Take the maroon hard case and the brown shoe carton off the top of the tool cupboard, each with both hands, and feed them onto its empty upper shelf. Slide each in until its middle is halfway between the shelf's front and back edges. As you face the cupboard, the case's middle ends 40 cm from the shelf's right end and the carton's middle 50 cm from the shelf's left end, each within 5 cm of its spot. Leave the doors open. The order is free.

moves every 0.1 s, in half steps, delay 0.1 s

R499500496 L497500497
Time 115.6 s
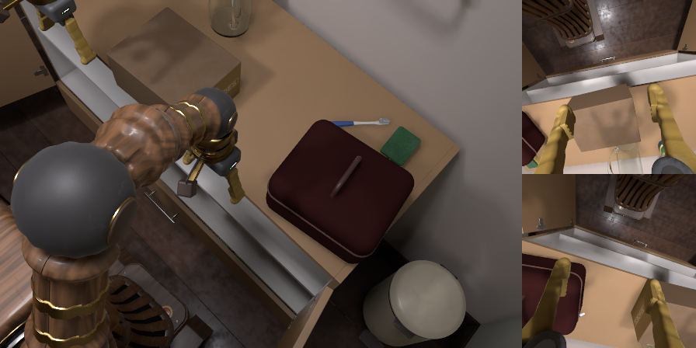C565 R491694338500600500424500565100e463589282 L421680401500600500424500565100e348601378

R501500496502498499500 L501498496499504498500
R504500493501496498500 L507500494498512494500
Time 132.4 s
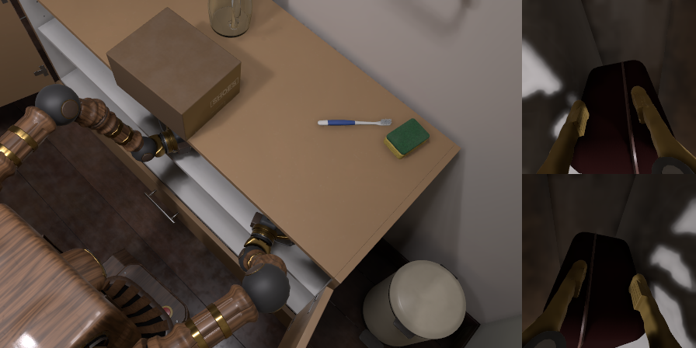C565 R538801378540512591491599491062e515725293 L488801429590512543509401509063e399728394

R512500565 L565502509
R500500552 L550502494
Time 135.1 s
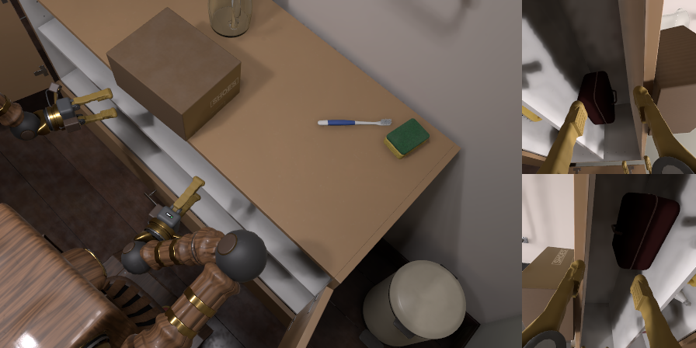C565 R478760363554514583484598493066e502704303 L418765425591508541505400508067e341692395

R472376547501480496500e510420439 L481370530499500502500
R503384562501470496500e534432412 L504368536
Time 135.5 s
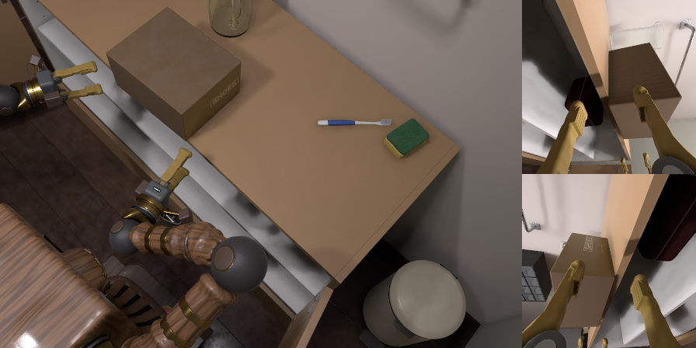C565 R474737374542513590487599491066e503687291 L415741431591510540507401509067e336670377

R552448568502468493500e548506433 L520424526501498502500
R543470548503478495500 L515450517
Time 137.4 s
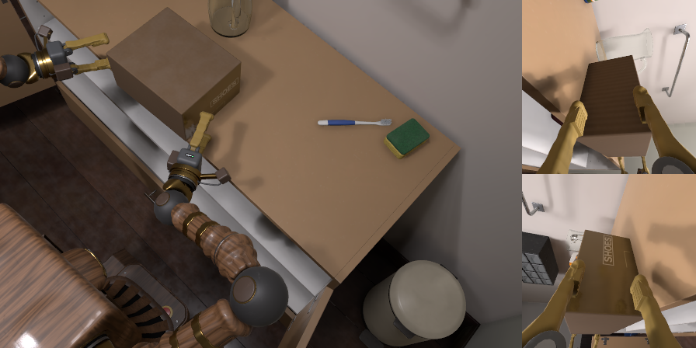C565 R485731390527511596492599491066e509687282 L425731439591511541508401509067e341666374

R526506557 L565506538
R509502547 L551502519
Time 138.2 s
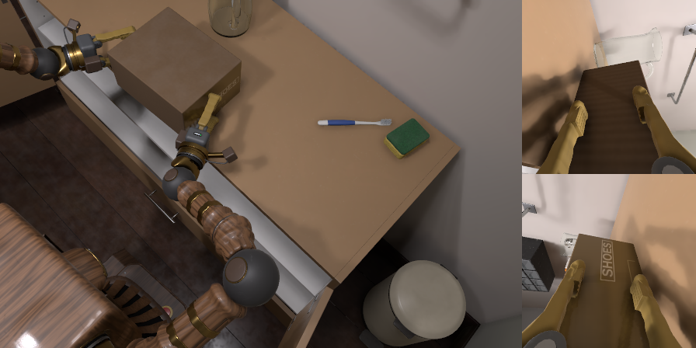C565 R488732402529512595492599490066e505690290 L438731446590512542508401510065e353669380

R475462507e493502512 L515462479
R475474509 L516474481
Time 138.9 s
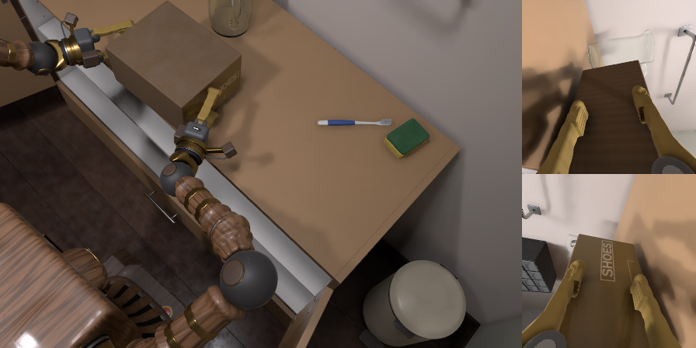C565 R488727402530512595492599490066e504687288 L439727445590512542508401510065e351667377

R443490495504488501500 L489488468501514498500
R410488482504480501500 L460488455501522498500
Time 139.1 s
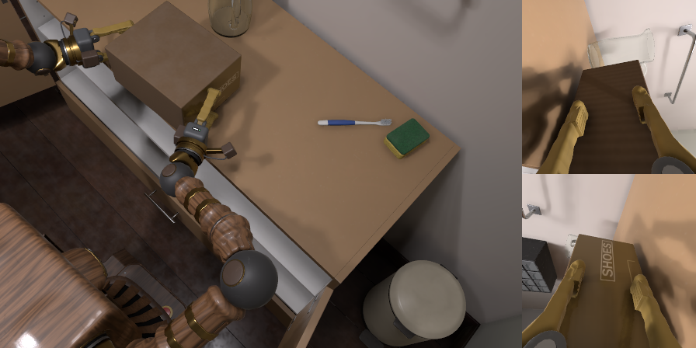C565 R488727401529512595491599490066e504687288 L438727445590512541509401510065e351667377

R383484468504474501500e495506512 L433486446501530496500
R364484459505470503500e496506514 L414484437499536496500
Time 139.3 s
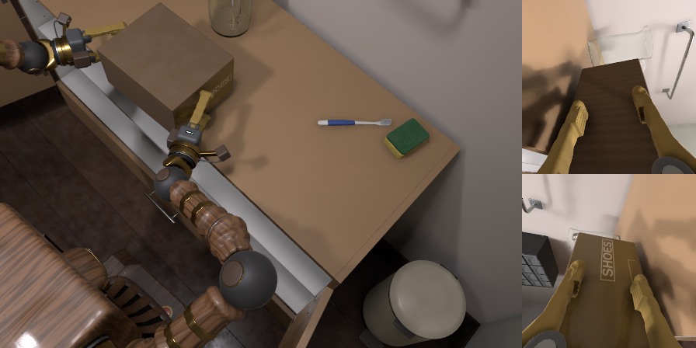C565 R482727399525512596491599490066e504686288 L433726443592512537509401510065e347667376

R355486455505468503500e490506517 L402486432499540496500
R352486454505468503500e486502523 L399488428499540496500e484500494
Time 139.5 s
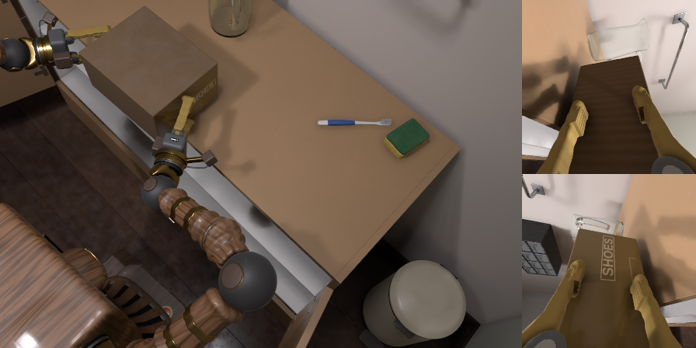C565 R472726394518511598491599490066e504685287 L423726439595511528509401510065e339668375

R350488453504468501500e480502526 L397490429499540496500e525492499
R352486454505468503500e478502531 L400490430499540496500e554488508
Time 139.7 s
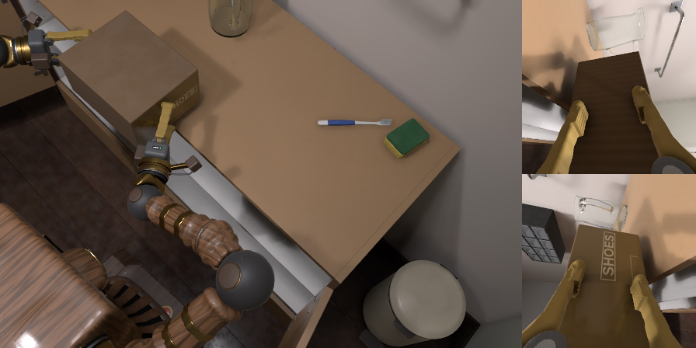C565 R461726390510510599491599491066e503684287 L413725434598511518509401510065e333668372

R359490454505470503500e476504534 L404492431499540496500e562496520
R375496460502474501500e477508537 L418498438499534496500e562504530
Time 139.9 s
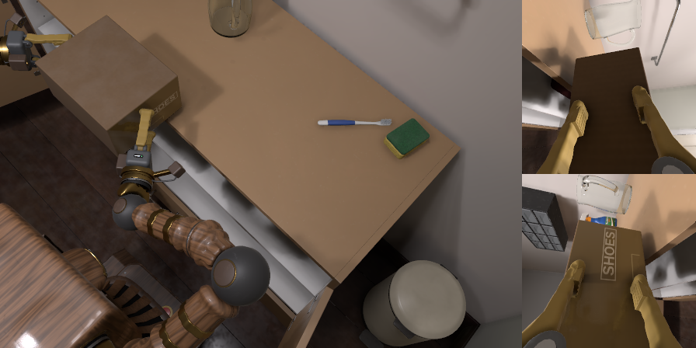C565 R450726385501509600491599491066e501683289 L403725430599510508509401509065e336665370

R396506469502480501500 L438508442499528498500e545514535
R426524479502486501500 L464526452499518498500e527522538
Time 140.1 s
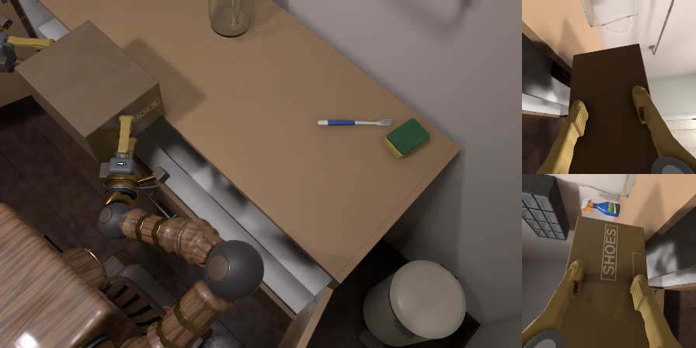C565 R441726380495509599491599491066e498683291 L394725426600509499509401509065e339665371

R447546488 L483548461e510534543
R464574498 L498578469
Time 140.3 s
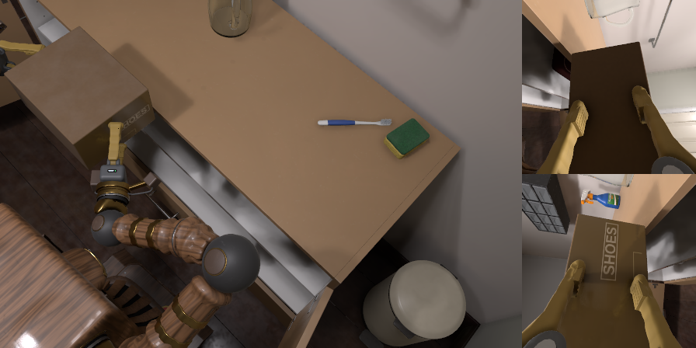C565 R436729378492508599491599491066e497684294 L390728423599509495509401509065e341666373

R474598503 L508600475
R477616508e498600567 L511620480
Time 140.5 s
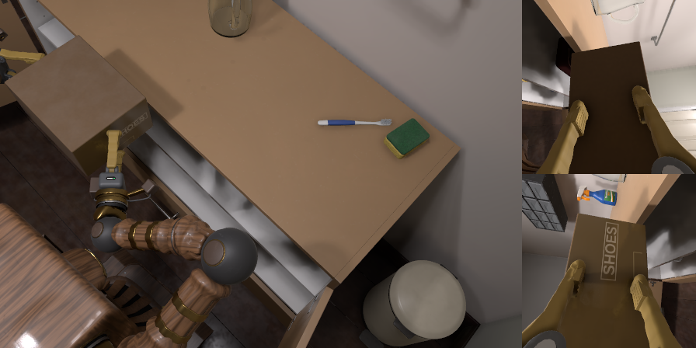C565 R435736377491508599491599491066e496688298 L389735422599509495509401509065e340669376

R480624510e497610563 L514628482
R480628512e495616557 L514632482
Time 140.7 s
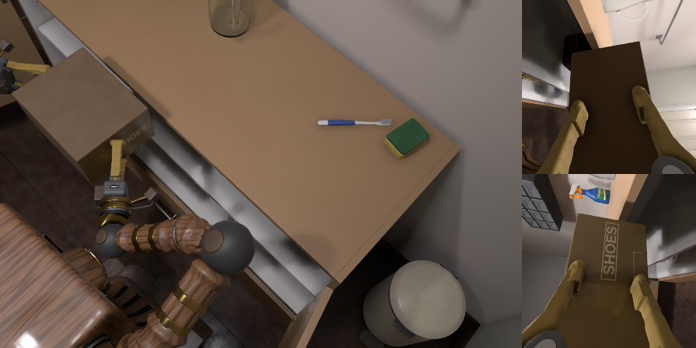C565 R434747377491508599491599491066e496695304 L389746422599509495509401509065e338674382

R480630512e487614551 L514634482
R480630512e488616541 L514634482
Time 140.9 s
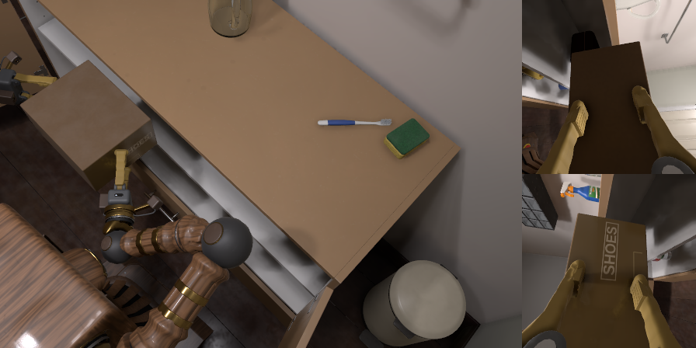C565 R435759377491508599491599491066e495705309 L389758422599509494509401509065e337683388

R483628513e482610534 L516632483
R489620522e486602523 L523624492
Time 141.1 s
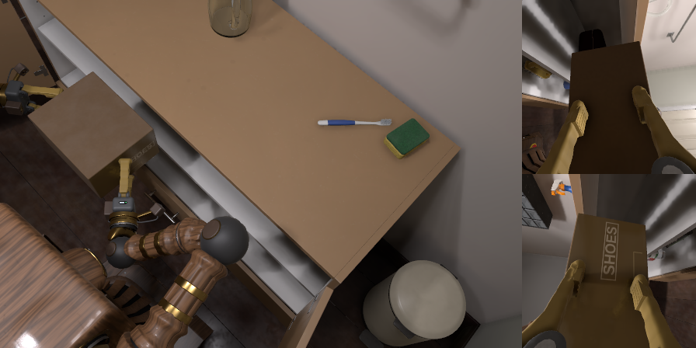C565 R434774377491508599491599491066e494720314 L389773422599508494509401509065e334698396

R498608536e485586514 L533612505502502499500e513580532
R508586558500500500500e486568510 L543590529502496499500e528602534
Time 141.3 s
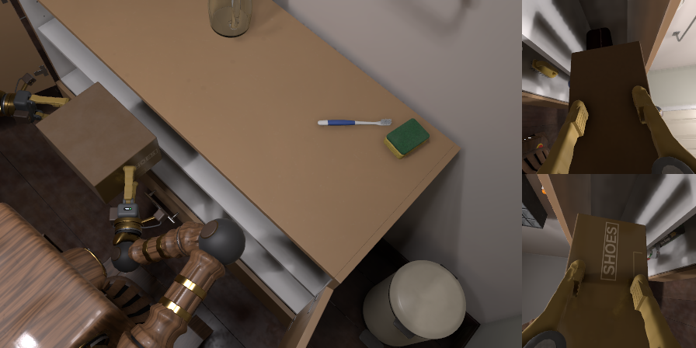C565 R435782378491508599491599491066e493724315 L389781423599508494509401509065e334702398

R515562583502502499500e484550509 L552566554502486501500
R515538606500504500500 L555542578502476501500
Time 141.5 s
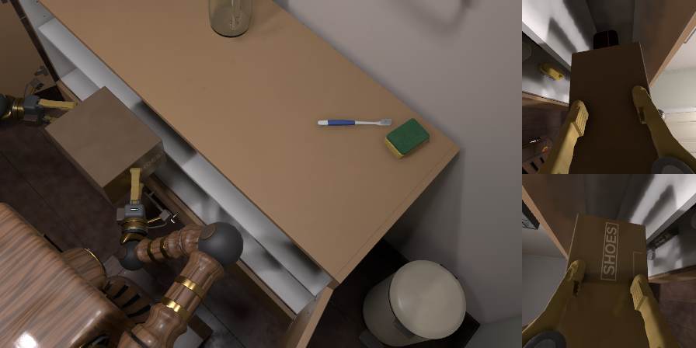C565 R438791384493508599491599491066e492733316 L393791429600509498509401509065e335715402

R515520620500506500500 L555524593505468503500
R511508628500508500500 L553512600505464503500
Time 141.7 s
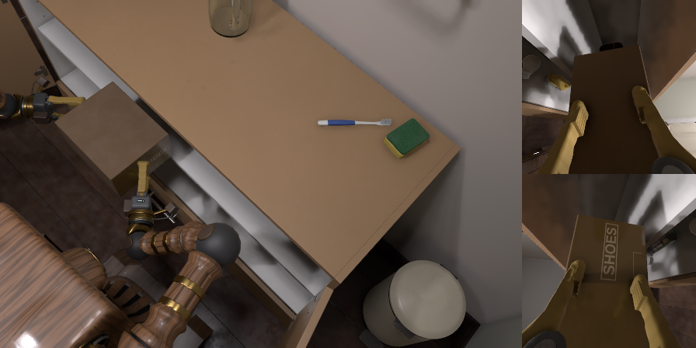C565 R441794390495509599491599491066e491734316 L395794436599509505509401509065e336717402

R509504630500508500500e453532524 L551510602505462503500
R507502629500508500500 L553508600505464503500
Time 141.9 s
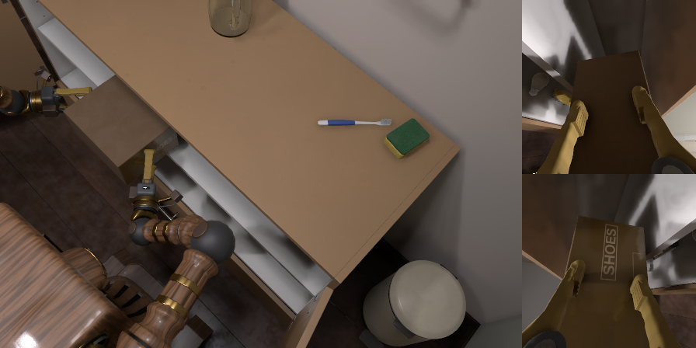C565 R444796401499509600491599491066e488735318 L397796447598510518509401509065e338720403

R505502621502506499500 L553508593505466503500
R501504601502504499500 L554508574505474503500
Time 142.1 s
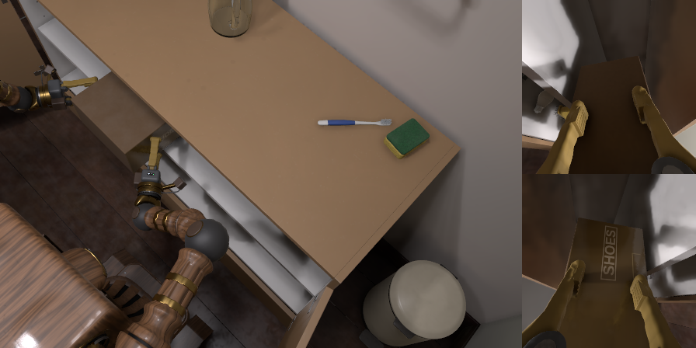C565 R447797411502510599492599490066e485737319 L400797457595511530509401509065e340722404

R500504583502502499500 L554510551502484501500
R504506565 L557510534502494501500
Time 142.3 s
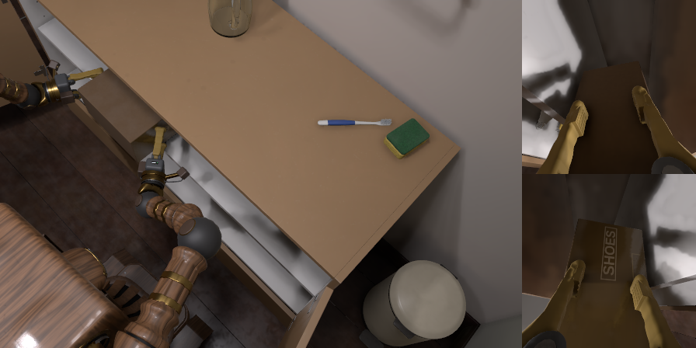C565 R449799419505510599492599491066e481739321 L402798465591512539509401509065e343725405

R508502560 L563508526
R514498558 L572504526
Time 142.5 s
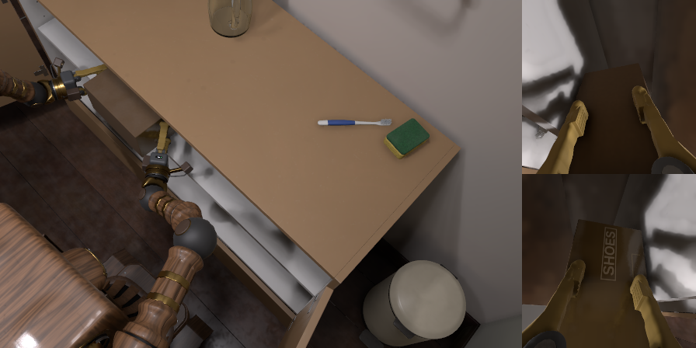C565 R452800424506510599492599491066e479742322 L405800470590512542509401509065e346727405

R516492558 L575500525
R510490549 L569498516
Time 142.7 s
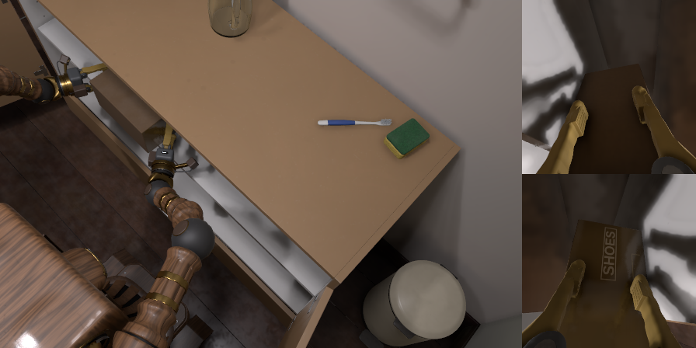C565 R456801428506510599491599491066e477744322 L409801474590512543509401509065e350730406

R498488538 L557496503
R484488525 L543496492
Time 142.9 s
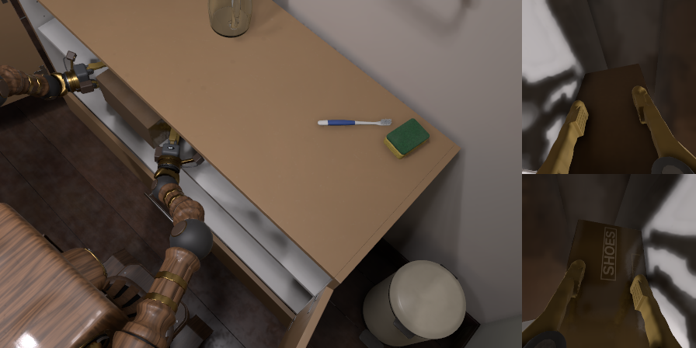C565 R460802432506510599491599491066e476745322 L413801478590512543509401509065e355734406

hold
hold
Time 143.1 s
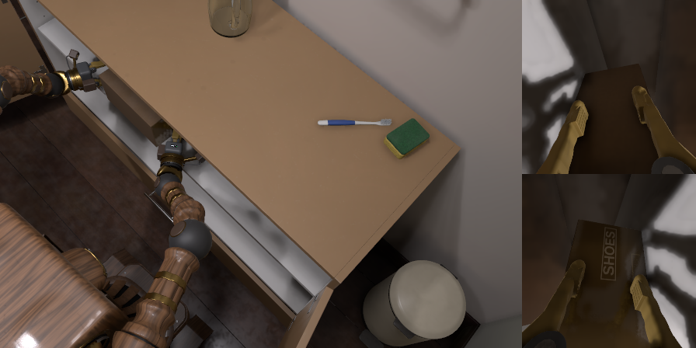C565 R460801432506510599491599491066e476746322 L414801479590512543509401509065e355734406

L528496475
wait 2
R488490503502498499500e487526497 L509494487500504500503
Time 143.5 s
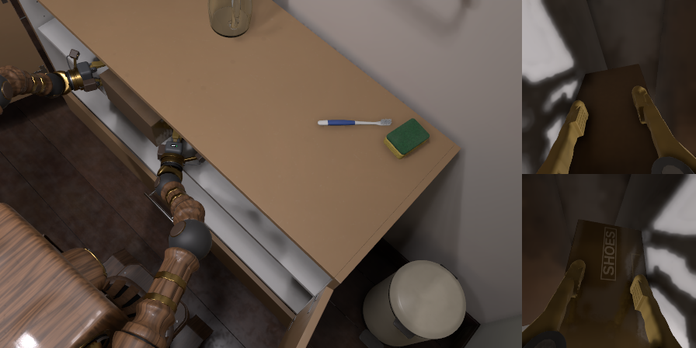C565 R460802432506510599491599491066e476746322 L414801479589512543509401509065e355735406

R507490494500500500506e503520495 L491494498500500500507
R515490487 L476492503
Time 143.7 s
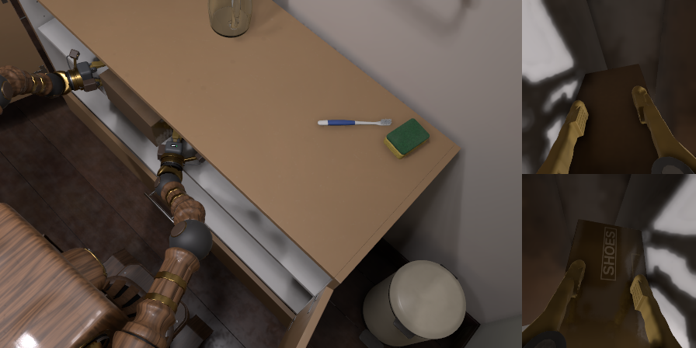C565 R461801432506510599491599490066e476746322 L414801479589512543509401509066e355735406

R518490483502500499507 L461490501502498499500
R513492478 L439492484504494499500e470504498
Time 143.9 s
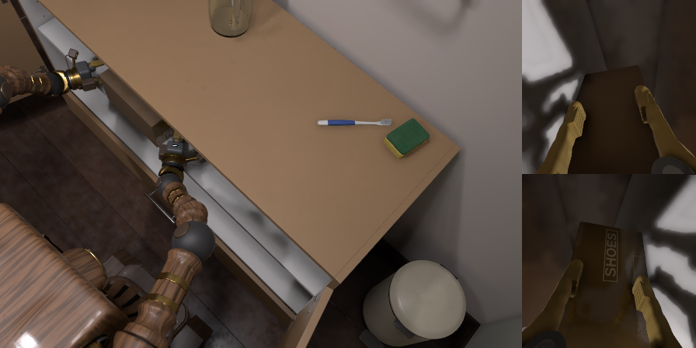C565 R462801432506510599491599490073e478746321 L412800479589512543509401509072e355735406

R502494477500500500500 L425492461505490496500
R492494473 L411492435507484494500
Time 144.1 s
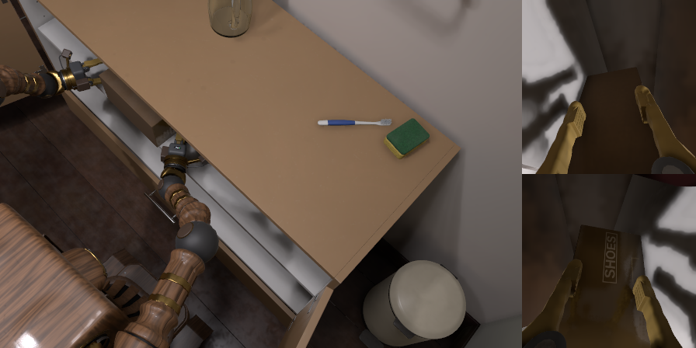C565 R463801430506510599491599491073e479745321 L407800478588511545508401509072e352734406

R484494471 L412494416508482492500
R478494465 L428496399508480492500
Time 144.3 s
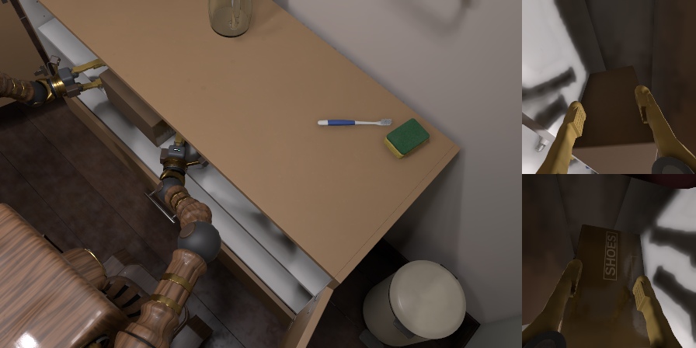C565 R462800428506510599491599490073e481743320 L399800473586508550506400507072e345730405

R473494456500500500495 L453496391508478492497
R464494446 L491498386505478496500e464498489
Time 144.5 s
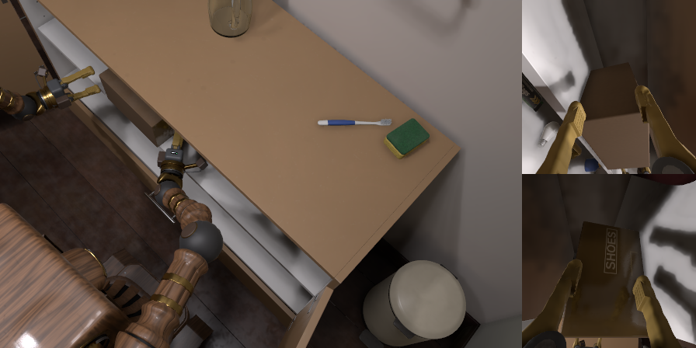C565 R461800425507510599491599490072e482742320 L393800464583505556503400505072e337728403

R458494437e513500494 L528502391504478499497e492506500
R452492432e513502494 L563504399502482501500e526514511
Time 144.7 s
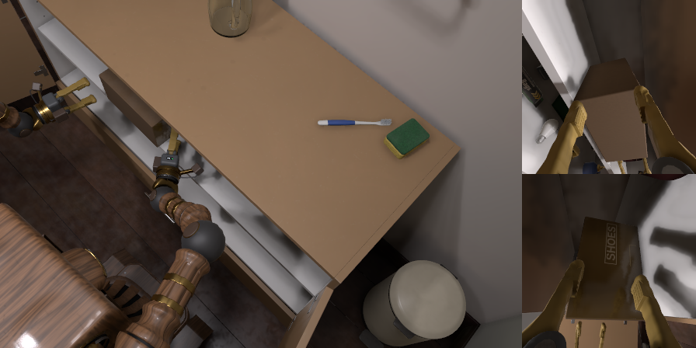C565 R458800420507510599491599490068e483740320 L393800454578503562501400504067e331726402

R454494430502500499497 L584508408501484504500
R457492435 L596504421500488506500
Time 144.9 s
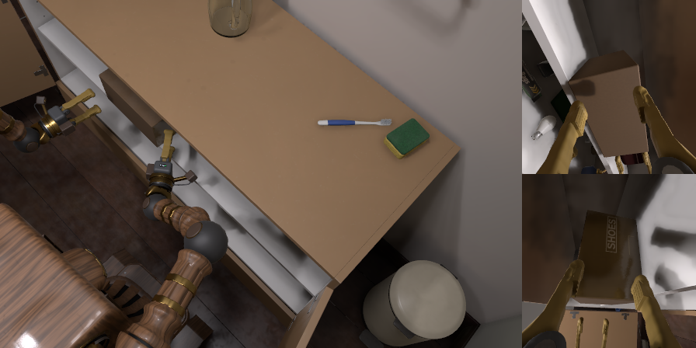C565 R454799414507510599491599490066e485739319 L399801446575503567501400503067e331727402

R461494442 L596504434498490507500
R470496459 L580502453497494505500
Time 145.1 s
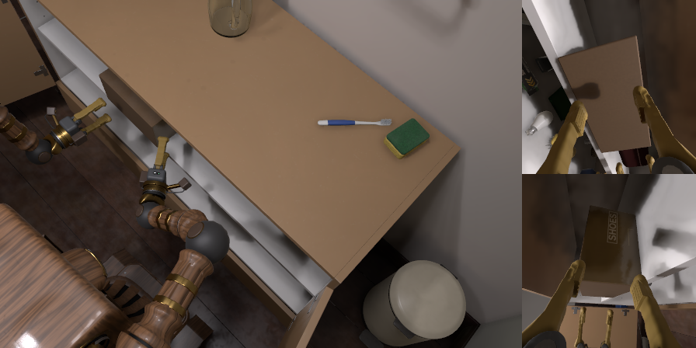C565 R450799409507510599491599491065e485739319 L408801439572504570503400503067e336728403

R480496472500500500500 L558502469497496503500
L531498485
